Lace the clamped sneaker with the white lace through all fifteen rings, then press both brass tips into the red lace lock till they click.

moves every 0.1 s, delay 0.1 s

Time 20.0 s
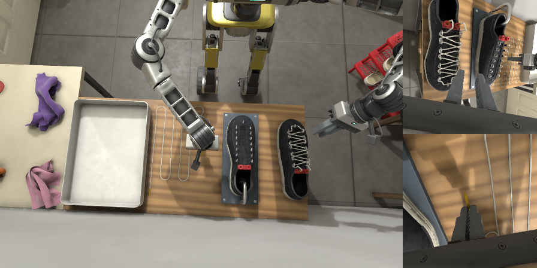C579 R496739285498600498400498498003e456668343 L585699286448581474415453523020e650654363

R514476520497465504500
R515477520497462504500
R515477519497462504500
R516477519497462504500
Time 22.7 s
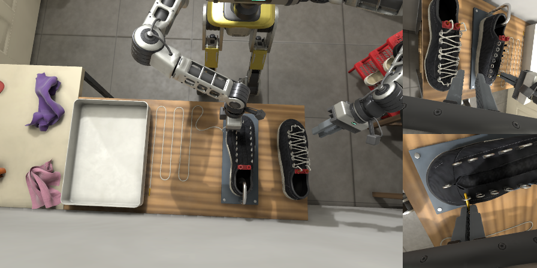C579 R522733300499598479493479403003e461662343 L585699286448581474415453523020e650654363

R503500499500500500513
hold
R500499500
R500499501
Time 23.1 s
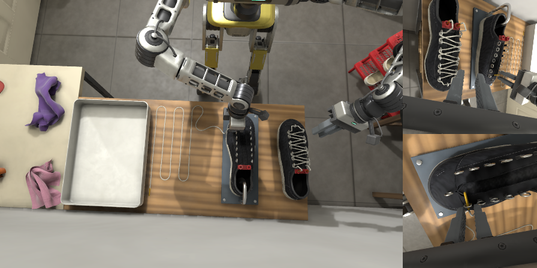C579 R524733299499598479493479403016e462662342 L585699286448581474415453523020e650654362

R500497501
R500492501
R502489502
R511492502
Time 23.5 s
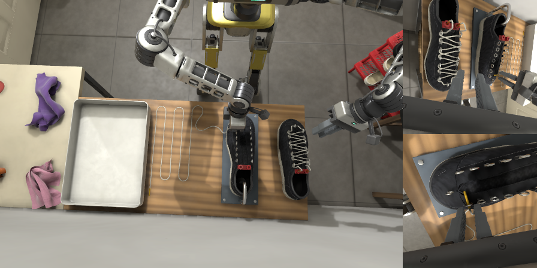C579 R524730300499598479493479403016e462661343 L585699286448581474415453523020e650654362

R520498500
R516500500
hold
R500500500
